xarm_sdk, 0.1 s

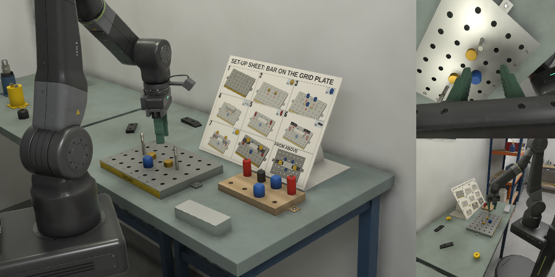R 334 201 990, 0 1 -100, -41 -91 -1, 43. Camera 66 -1233 1547, 25 90 -37, 95 -29 -7
arm.set_servo_cartesian([334.5, 200.7, 989.6, -179.5, 0.1, -24.2])
arm.set_gripper_position(333)

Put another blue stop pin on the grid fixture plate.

arm.set_servo_cartesian([369.4, 157.6, 999.2, -180.0, 0.2, -20.2])
